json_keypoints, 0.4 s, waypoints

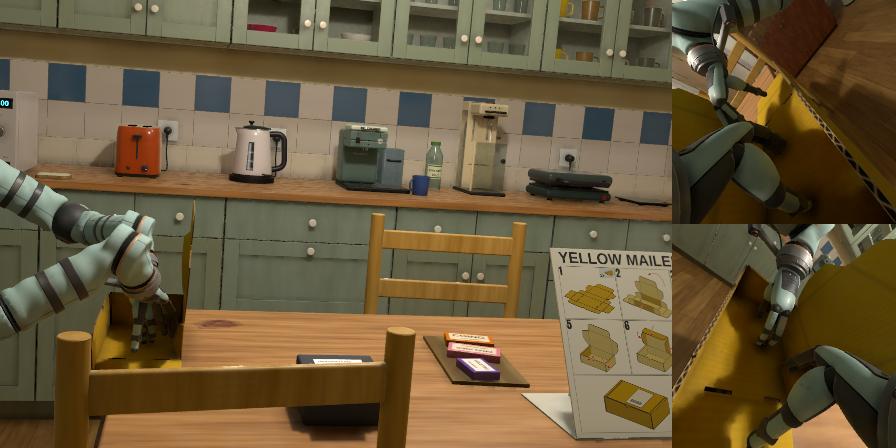R 583 -128 40, 2 5 -100, 45 89 5, 81, tips 12 -11 103, 18 89 104, 4 90 105. L 554 1 14, 14 3 -99, -25 97 -1, 65, tips 11 -1 104, 19 -81 105, 3 -78 105. Base. Camera 738 -1514 460, 11 98 -14, 99 -10 8
{"right": {"points": [580.8, -133.6, 160.0, 560.9, -172.9, 37.5, 605.9, -83.0, 42.8], "thumb": [12.4, -10.6, 103.2], "index": [18.2, 88.6, 104.4], "middle": [4.0, 89.5, 105.4]}, "left": {"points": [537.4, -1.8, 133.1, 543.5, 42.6, 13.9, 565.0, -40.0, 14.8], "thumb": [11.4, -1.3, 104.2], "index": [19.1, -81.0, 105.0], "middle": [3.1, -77.6, 104.9]}, "base": [0.0, 0.0, 0.000]}

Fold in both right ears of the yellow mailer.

{"right": {"points": [540.5, -194.2, 157.3, 520.4, -233.5, 34.9, 565.5, -143.7, 40.0], "thumb": [12.5, -10.4, 102.6], "index": [18.1, 88.9, 104.6], "middle": [3.1, 90.1, 105.0]}, "left": {"points": [538.0, 0.7, 118.8, 543.5, 46.1, -0.6, 565.6, -39.2, 0.5], "thumb": [17.9, 1.7, 104.2], "index": [19.0, -80.0, 105.0], "middle": [3.2, -77.2, 104.9]}, "base": [0.0, 0.1, 0.000]}
